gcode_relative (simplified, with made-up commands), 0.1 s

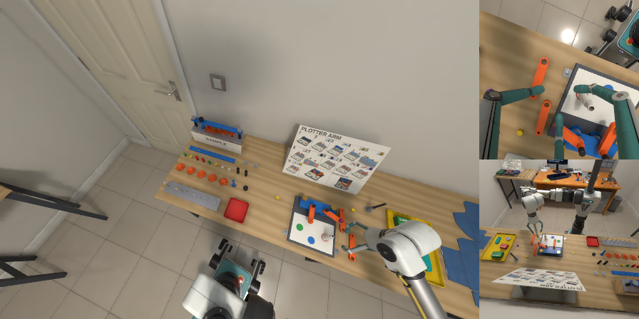R 489 -383 897, 0 1 -100, 2 100 2, 63, tips 0 -38 199, 33 19 199, -32 19 199. Base. Camera 234 23 1683, 44 24 -87, 47 -88 -1

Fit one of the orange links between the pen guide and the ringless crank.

G91 G1 X1.0 Y-9.4 Z-11.5 A0.0 B0.2 C2.0 S63.0
M100 (middle) -1.0 -0.1 0.0
